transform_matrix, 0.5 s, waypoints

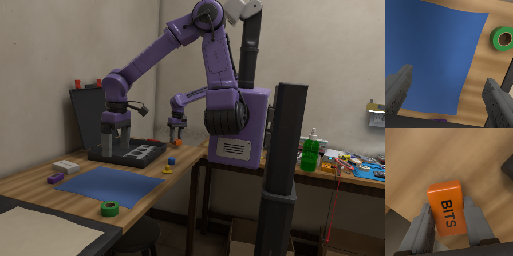R 432 -360 846, 0 0 -100, 59 81 0, 39. L 408 267 957, 0 0 -100, 0 100 0, 94. Base. Camera -71 1024 1226, 28 -94 -21, -95 -30 7
right matrix: -0.805 0.593 0.004 0.432 0.593 0.805 0.002 -0.360 -0.002 0.004 -1.000 0.846; gripper: 0.039
left matrix: -1.000 0.000 -0.001 0.408 0.000 1.000 0.001 0.267 0.001 0.001 -1.000 0.957; gripper: 0.094
base: 0.000 0.000 0.000

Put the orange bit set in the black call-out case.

right matrix: -0.362 0.932 0.000 0.470 0.932 0.362 -0.002 -0.276 -0.002 0.000 -1.000 0.903; gripper: 0.000
left matrix: -1.000 0.000 0.000 0.407 0.000 1.000 0.000 0.268 0.000 0.000 -1.000 0.957
